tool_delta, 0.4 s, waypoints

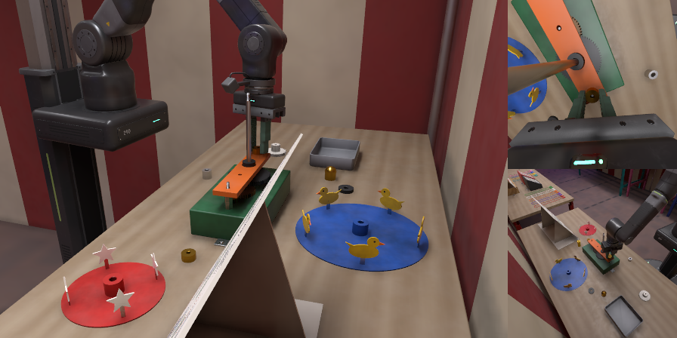R 7 310 900, -2 100 -7, -78 3 62, 24. Base. Camera 426, 0 38 93, 100 1 0

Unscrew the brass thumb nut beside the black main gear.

R500500500500500498514 B500501500
